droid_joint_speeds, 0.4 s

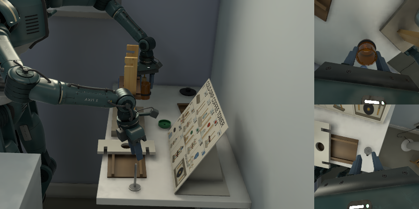R joints 63 49 -78 77 77 -63 -8, 556 -300 138, 21 14 -97, 58 -82 0, 30. L joints 84 49 -119 77 95 -56 -27, 496 357 101, 0 -1 -100, -81 -59 0, 51. Torso joints 491. Base. Camera 709 -1516 890, -7 90 -42, 99 11 6

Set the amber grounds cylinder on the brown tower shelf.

[0.00, 0.00, 0.00, 0.00, 0.00, 0.01, 0.00, 0.73, 0.31, -0.27, 0.03, 0.01, 0.15, -0.31, 0.33, 0.57, 0.003, 0.000, 0.000, 0.000]
